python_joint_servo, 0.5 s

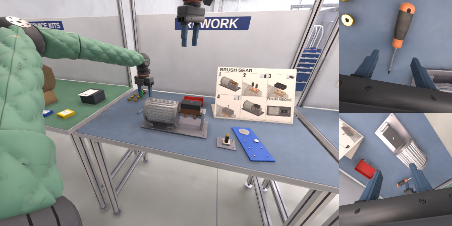R joints 128 -14 -101 51 -49 98 -13, 732 364 406, 0 1 -100, -98 22 0, 54. L joints -37 122 21 85 118 -73 15, 773 677 92, 0 0 -100, 15 -99 0, 64. Torso joints 514. Base. Camera 137 60 449, 72 49 -49, 56 -83 0
right.servo_j([2.232, -0.245, -1.759, 0.885, -0.860, 1.706, -0.226])
right.gripper.move(0.054)
left.servo_j([-0.639, 2.133, 0.363, 1.481, 2.053, -1.280, 0.267])
left.gripper.move(0.064)
torso.move(0.514)
base.move(0.000, 0.000, 0.000)

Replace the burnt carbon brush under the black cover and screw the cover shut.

right.servo_j([2.232, -0.245, -1.759, 0.882, -0.860, 1.708, -0.228])
left.servo_j([-0.667, 2.137, 0.371, 1.471, 2.055, -1.264, 0.255])
